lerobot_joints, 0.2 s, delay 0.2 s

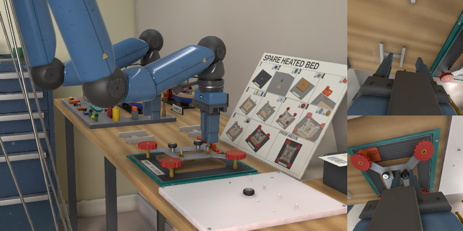R joints -17 13 94 0 -107 17, 495 -85 70, 0 1 -100, 0 -100 -1, 23. L joints 1 3 108 0 -111 -2, 447 226 75, 0 1 -100, -1 -100 -1, 64. Torso joints 727. Base. Camera -97 -1289 405, 37 91 -20, 93 -38 0
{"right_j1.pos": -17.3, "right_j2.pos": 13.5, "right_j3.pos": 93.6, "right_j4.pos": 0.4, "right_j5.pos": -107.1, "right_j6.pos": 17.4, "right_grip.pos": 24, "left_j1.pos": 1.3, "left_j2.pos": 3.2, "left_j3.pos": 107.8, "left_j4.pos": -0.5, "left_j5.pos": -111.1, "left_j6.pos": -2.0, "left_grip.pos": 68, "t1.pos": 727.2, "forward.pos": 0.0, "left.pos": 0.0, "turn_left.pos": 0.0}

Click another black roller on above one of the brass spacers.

{"right_j1.pos": -17.5, "right_j2.pos": 12.4, "right_j3.pos": 92.7, "right_j4.pos": 0.3, "right_j5.pos": -105.0, "right_j6.pos": 17.5, "right_grip.pos": 0, "left_j1.pos": 1.3, "left_j2.pos": 3.2, "left_j3.pos": 107.8, "left_j4.pos": -0.5, "left_j5.pos": -111.1, "left_j6.pos": -2.0, "left_grip.pos": 68, "t1.pos": 727.2, "forward.pos": 0.0, "left.pos": 0.0, "turn_left.pos": 0.0}
